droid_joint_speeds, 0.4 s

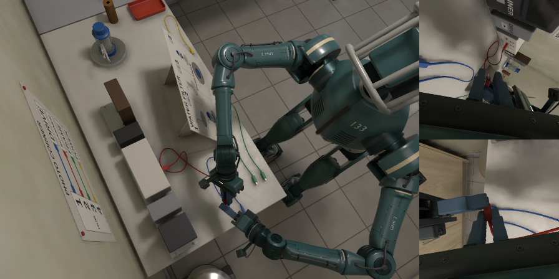R joints 103 23 -111 87 -69 43 -137, 538 16 115, 19 51 -84, 26 -85 -46, 12. L joints 72 40 -81 86 124 -37 -134, 561 34 113, 23 -86 -46, 31 -38 87, 16. Torso joints 301. Base. Camera 731 68 1134, -24 -25 -94, -84 54 7

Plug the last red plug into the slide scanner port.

[0.07, -0.15, -0.15, -0.11, -0.04, -0.04, 0.12, 1.00, 0.08, 0.36, 0.04, 0.19, 0.19, -0.16, -0.10, 0.86, -0.001, 0.000, 0.000, 0.000]
